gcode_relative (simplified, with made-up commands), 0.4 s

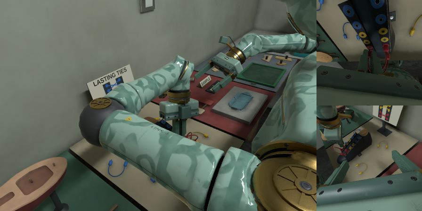R 440 -205 190, 40 75 -53, 88 -48 -2, 110. L 397 27 101, -21 26 -94, -47 -87 -14, 8. Base. Camera 127 432 549, 55 -63 -55, -77 -64 -3

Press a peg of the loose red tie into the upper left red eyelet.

T2 G91 G1 X2.7 Y0.0 Z-9.4 A-0.2 B0.2 C0.0 S0.0
